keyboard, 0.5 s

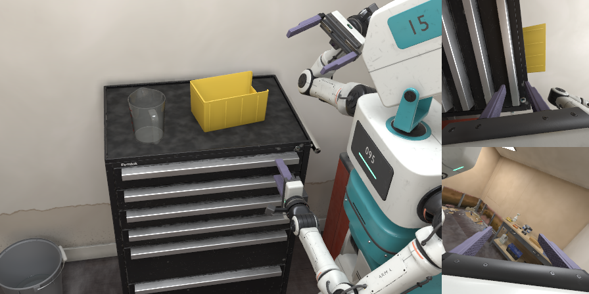R 249 604 1233, -76 7 -64, -61 -41 68, 128. L 217 1048 1274, -18 5 98, -2 -100 4, 54. Camera 1123, 2 60 80, 100 -3 0

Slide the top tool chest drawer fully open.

L> d2 f3 w3 j1
